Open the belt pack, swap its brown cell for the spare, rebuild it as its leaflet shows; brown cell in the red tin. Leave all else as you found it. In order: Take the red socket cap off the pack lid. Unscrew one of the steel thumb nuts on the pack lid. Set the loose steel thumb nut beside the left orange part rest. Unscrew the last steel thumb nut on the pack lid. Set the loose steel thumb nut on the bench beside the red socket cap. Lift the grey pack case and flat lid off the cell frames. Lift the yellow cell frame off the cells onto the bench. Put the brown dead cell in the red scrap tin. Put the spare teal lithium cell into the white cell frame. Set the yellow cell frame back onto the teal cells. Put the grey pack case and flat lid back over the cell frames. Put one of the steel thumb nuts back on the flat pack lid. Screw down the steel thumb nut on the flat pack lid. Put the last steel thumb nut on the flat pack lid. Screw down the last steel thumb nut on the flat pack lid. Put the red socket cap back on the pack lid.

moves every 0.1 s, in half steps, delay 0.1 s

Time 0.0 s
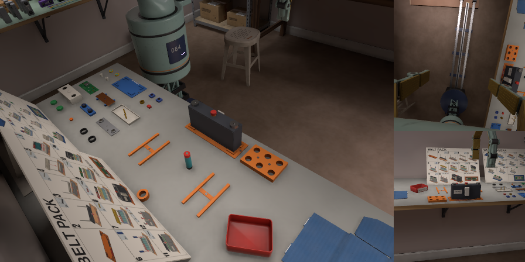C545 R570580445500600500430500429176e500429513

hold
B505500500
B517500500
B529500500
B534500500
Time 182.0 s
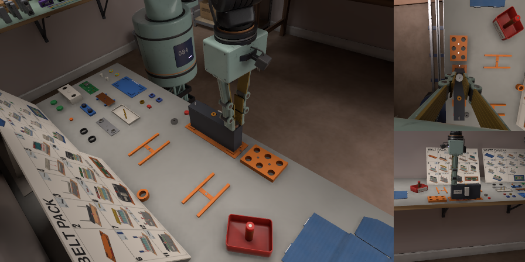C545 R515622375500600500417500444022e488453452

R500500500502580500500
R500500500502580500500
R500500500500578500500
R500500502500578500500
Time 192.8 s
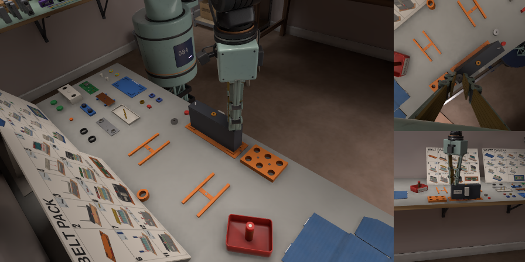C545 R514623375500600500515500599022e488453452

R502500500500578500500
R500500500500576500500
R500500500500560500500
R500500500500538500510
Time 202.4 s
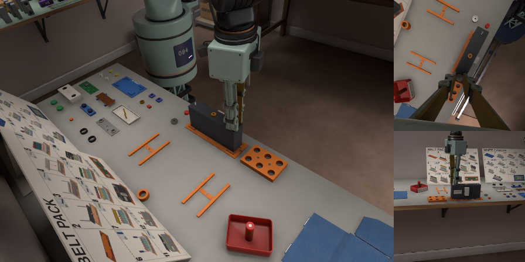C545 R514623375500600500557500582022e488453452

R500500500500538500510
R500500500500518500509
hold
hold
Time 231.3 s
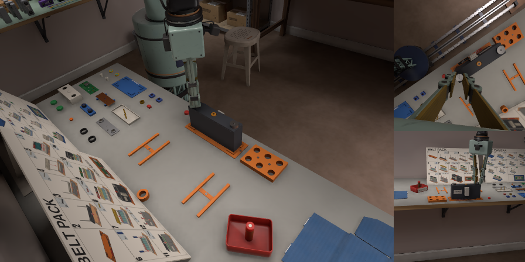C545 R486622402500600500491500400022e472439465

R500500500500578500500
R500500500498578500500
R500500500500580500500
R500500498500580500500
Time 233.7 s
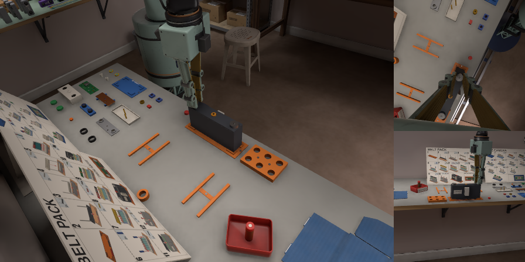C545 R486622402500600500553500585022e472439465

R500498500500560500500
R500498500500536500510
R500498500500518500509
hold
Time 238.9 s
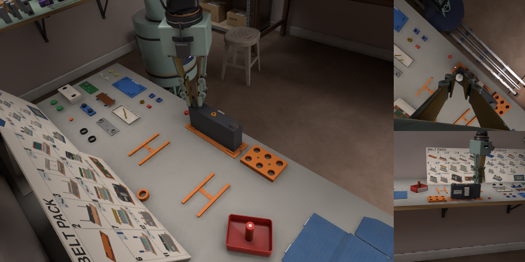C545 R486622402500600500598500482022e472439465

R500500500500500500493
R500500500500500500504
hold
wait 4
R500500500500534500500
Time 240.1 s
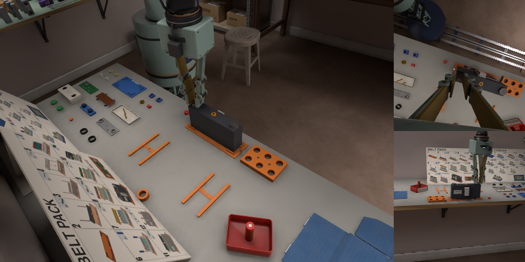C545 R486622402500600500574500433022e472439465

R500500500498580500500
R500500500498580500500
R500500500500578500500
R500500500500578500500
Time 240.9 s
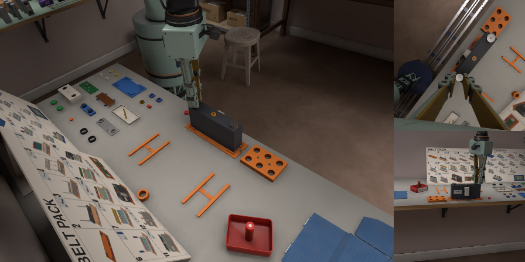C545 R486622402500600500461500408022e472439465

R500500500500580500500
R500500500500580500500
R500500500500580500500
R500500500500578500500
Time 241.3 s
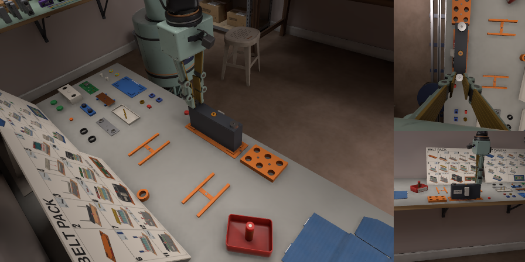C545 R486622402500600500415500448022e472439465

R500500500500578500500
R500500500500580500500
R500500500500580500500
R500500500500578500500
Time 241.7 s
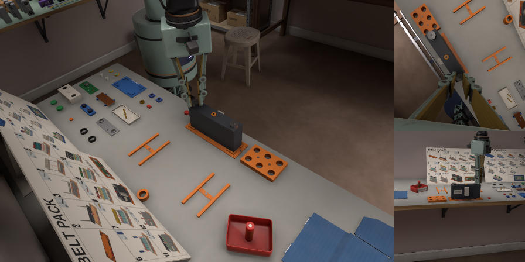C545 R486622402500600500400500506022e472439465

R500500500500578500500
R500500500500580500500
R500500500500580500500
R500500500500578500500
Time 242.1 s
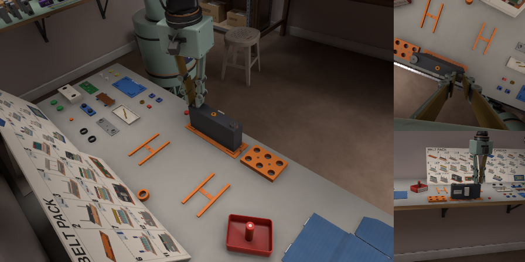C545 R486622402500600500422500562022e472439465

R500500500500578500500
R500500500500580500500
R500500500500580500500
R500500500500578500500
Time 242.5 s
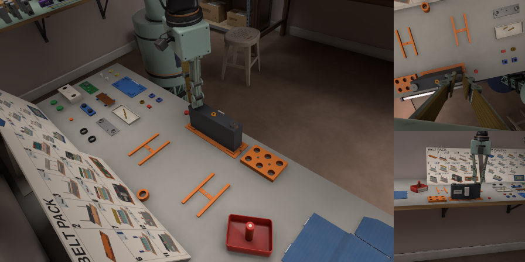C545 R486622402500600500465500594022e472439465

R500500500500578500500
R500500500500580500500
R500500500500580500500
R500500500500580500500
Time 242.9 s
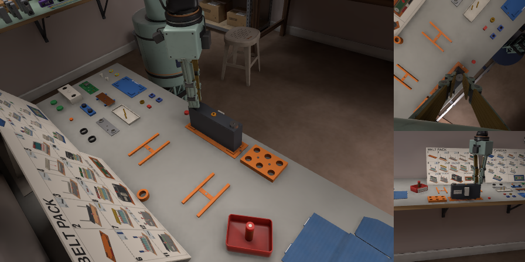C545 R486622402500600500525500597022e472439465

R500500500500578500500
R500500500500576500500
R500500500500560500500
R500500500500538500510
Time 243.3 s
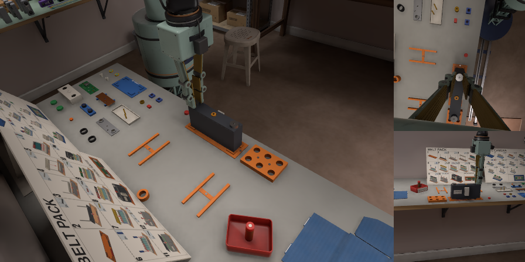C545 R486622402500600500575500567022e472439465

R500500500500518500509
hold
hold
R500500500500496500500
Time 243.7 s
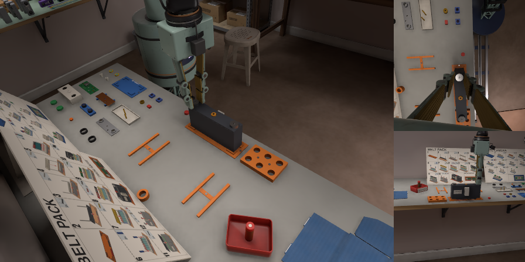C545 R486622402500600500582500557031e472439465

R500500500500468500500
R500500500500436500500
R500500500500422500500
R500500500500420500500
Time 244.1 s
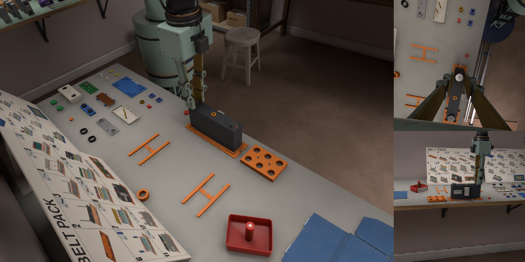C545 R486622402500600500553500585031e472439465

R500500500500422500500
R500500500500422500500
R500500500500420500500
R500500500500420500500
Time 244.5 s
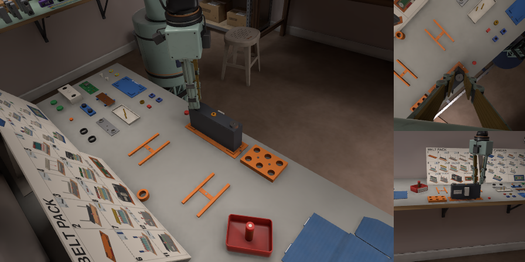C545 R486622402500600500503500600031e472439465

R500500500500422500500
R500500500500422502500
R500500500500420502500
R500500500500420500500
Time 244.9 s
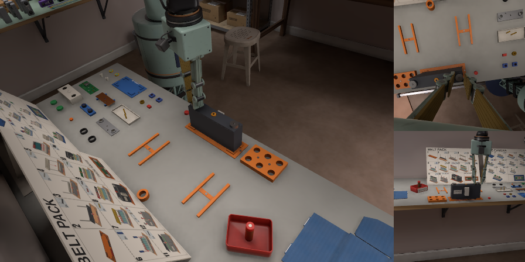C545 R487622402500600500444500583031e472439465

R500500500500422500500
R500500500500422500500
R500500500500420500500
R500500500500420500500
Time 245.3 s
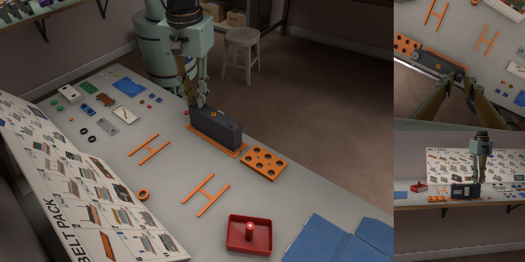C545 R486622402500600500404500528031e472439465

R500500500500422500500
R500500500500422500500
R500500500500422500500
R500498500500420500500
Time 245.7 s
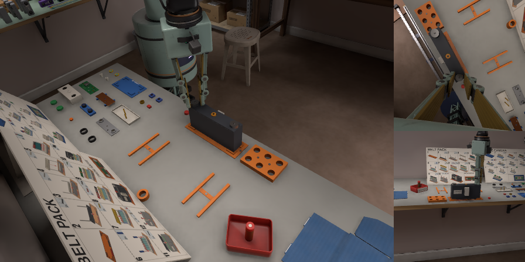C545 R486622402500600500403500475031e472439465

R500500500500420500500
R500500500500422500500
R500500500500422502500
R500500500500420502500
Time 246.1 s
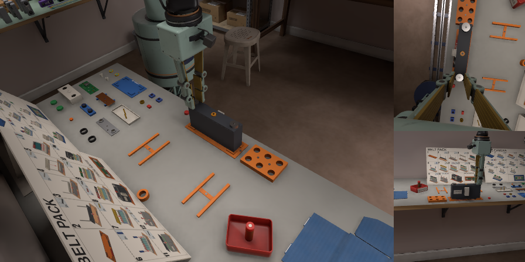C545 R486622402500600500435500424031e472439465

R500500500500420500500
R500500498500422500500
R500500500500422500500
R500500500500422500500
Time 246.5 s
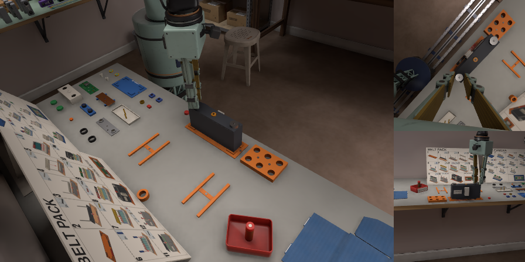C545 R487622402500600500498500400031e472439465

R500500500500420500500
R500500500500420500500
R500500500500422500500
R500500500500422500500
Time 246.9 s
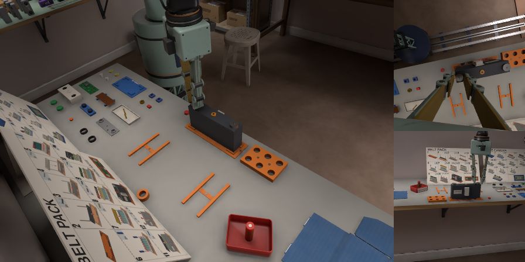C545 R486622402500600500556500417031e472439465

R500500500500420500500
R500500500500420500500
R500500500500424500500
R500500500500440500500
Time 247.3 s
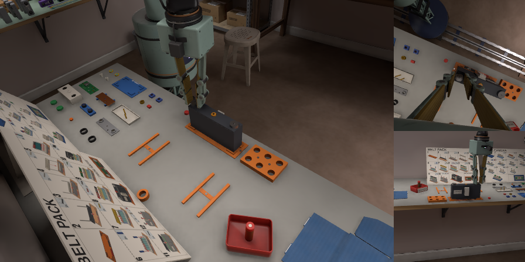C545 R486622402500600500593500464031e472439465

R500500500500460500500
R500500500500480500500
hold
hold
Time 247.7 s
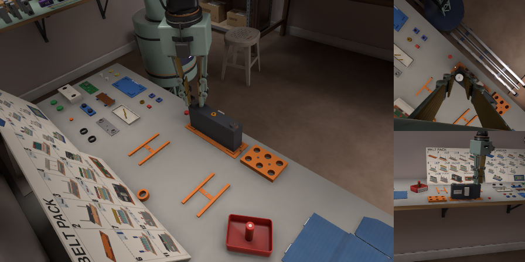C545 R486622402500600500599500483031e472439465

R500500500500502500486
hold
hold
hold
hold
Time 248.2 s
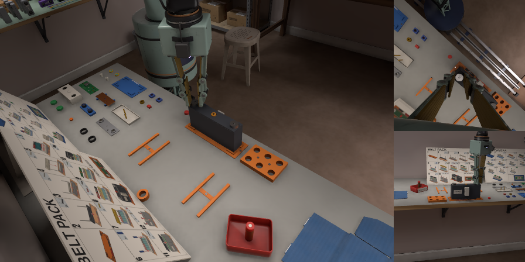C545 R486622402500600500598500482023e472439465

hold
R500500500500500500493
R500500500500500500504
hold
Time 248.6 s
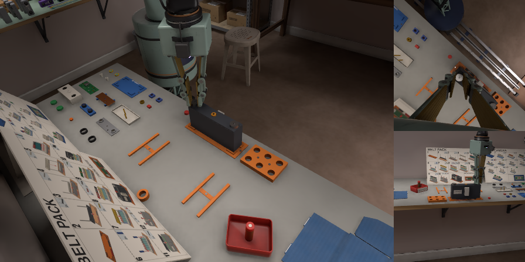C545 R486622402500600500598500482022e472439465

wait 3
R500500500500534500500
R500500500500568500500
R500500500500578500500
R500500500500578500500
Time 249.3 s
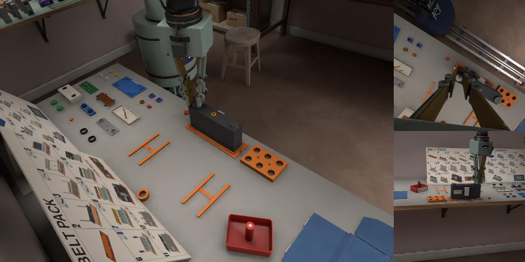C545 R486622402500600500587500451022e472439465

R500500500500580500500
R500500500500580500500
R500500500500578500500
R500500500500578500500
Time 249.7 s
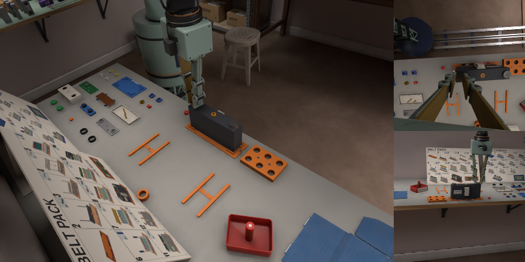C545 R486622402500600500543500410022e472439465

R500500500500580500500
R500500500500580500500
R500500500500578500500
R500500500500578500500
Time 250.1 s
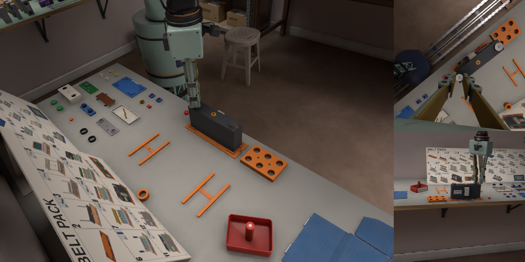C545 R486622402500600500491500400022e472439465

R500500500500580500500
R500500500500580500500
R500500500500580500500
R500500500500578500500
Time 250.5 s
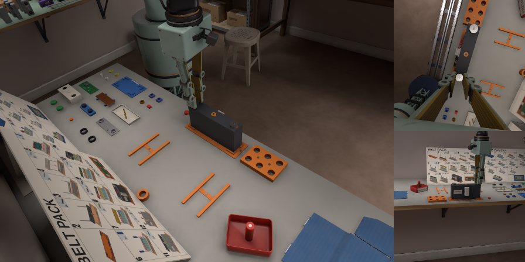C545 R486622402500600500429500429022e472439465

R500500500500578500500
R500500500500580500500
R500500500500580500500
R500500500500578500500
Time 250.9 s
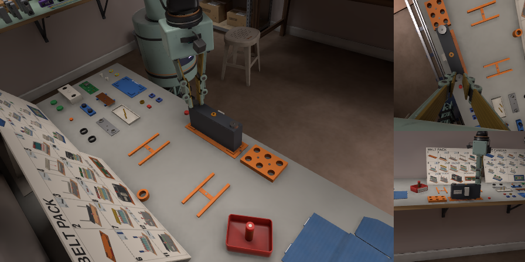C545 R486622402500600500401500483022e472439465

R500500500500578500500
R500500500500580500500
R500500500500580500500
R500500500500580500500
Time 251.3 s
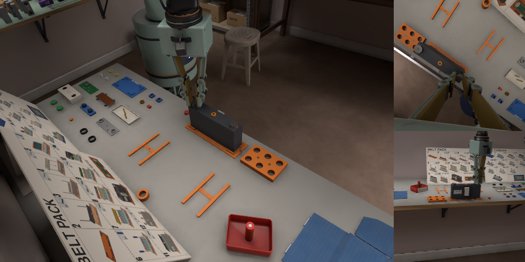C545 R486622402500600500407500536022e472439465

R500500500500580500500
R500500500500578500500
R500500500500578500500
R500500500500580500500
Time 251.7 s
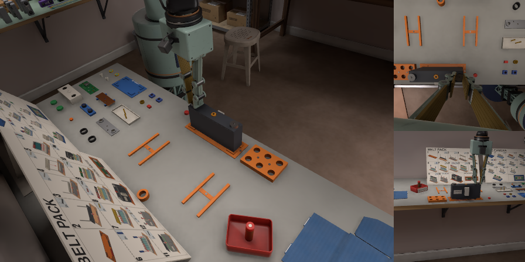C545 R486622402500600500451500587022e472439465

R500500500500580500500
R500500500500578500500
R500500500500578500500
R500500500500580500500
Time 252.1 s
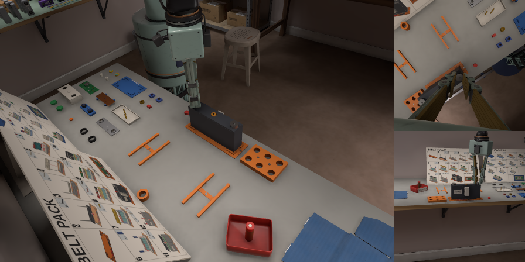C545 R486622402500600500502500600022e472439465

R500500500500580500500
R500500500500578500500
R500500500500576500500
R500500500500558500500
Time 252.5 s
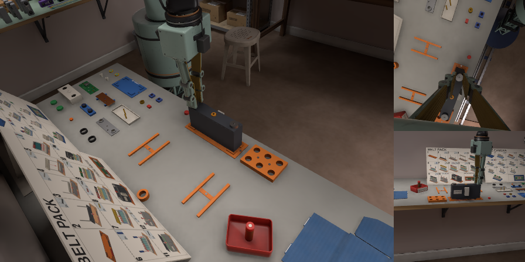C545 R486622402500600500560500580022e472439465

R500500500500536500510
R500500500500518500509
hold
hold
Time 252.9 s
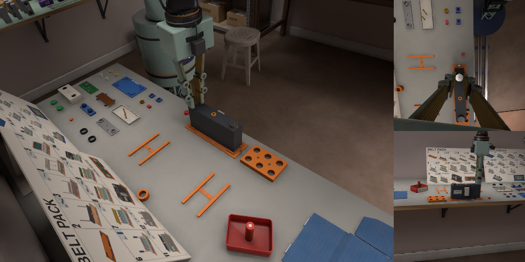C545 R486622402500600500582500557029e472439465

R500500500500496500500
R500500500500470500500
R500500500500438500500
R500500500500422500500
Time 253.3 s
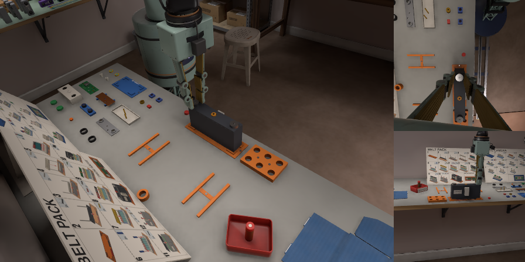C545 R486622402500600500571500570031e472439465

R500500500500420500500
R500500500500420500500
R500500500500422500500
R500500500500422500500
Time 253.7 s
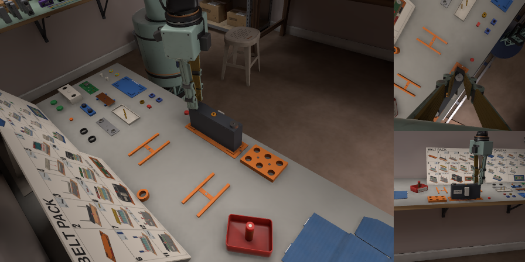C545 R486622402500600500518500598031e472439465

R500500500500420500500
R500500500500420500500
R500500500500422500500
R500500500500422500500
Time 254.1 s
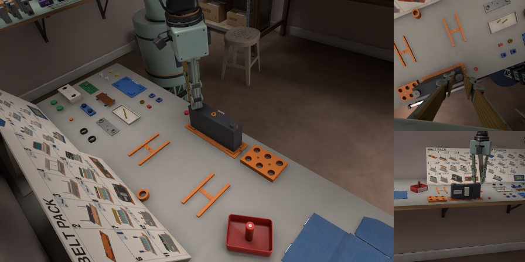C545 R486622402500600500458500591031e472439465

R500500500500420500500
R500500500500420500500
R500500500500422500500
R500500500500422500500
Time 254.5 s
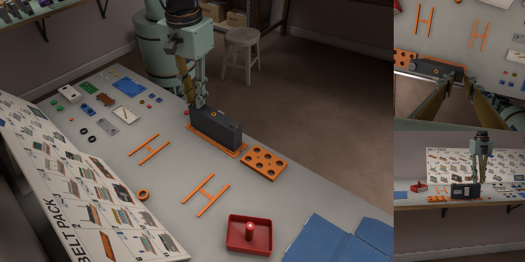C545 R486622402500600500417500556031e472439465

R500500500500422500500
R500500500500420500500
R500500500500420500500
R500500500500422500500
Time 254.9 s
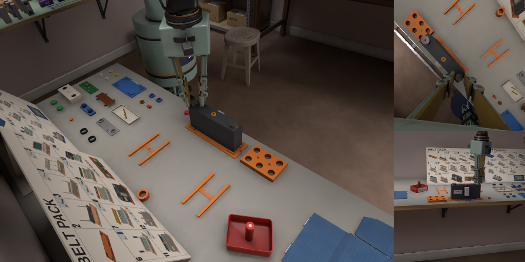C545 R486622402500600500400500498031e472439465

R500500500500422500500
R500500500500420500500
R500500500500420500500
R500500500500422500500
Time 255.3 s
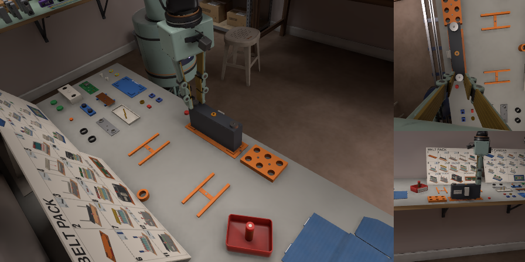C545 R486622402500600500424500435031e472439465

R500500500500422500500
R500500500500422500500
R500500500500420500500
R500500500500420500500
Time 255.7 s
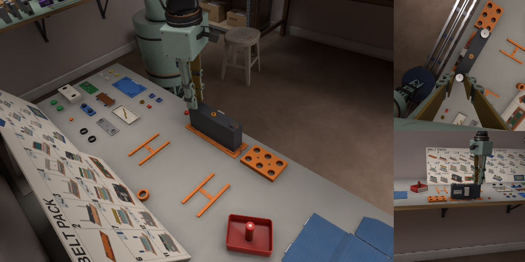C545 R486622402500600500475500403031e472439465

R500500500500422500500
R500500500500422500500
R500500500500420500500
R500500500500420500500
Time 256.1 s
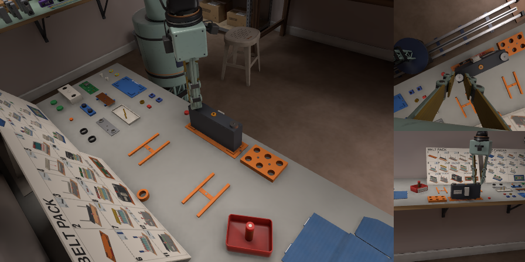C545 R486623402500600500529500404031e472439465

R500500500500422500500
R500500500500422500500
R500500500500422500500
R500500500500422500500
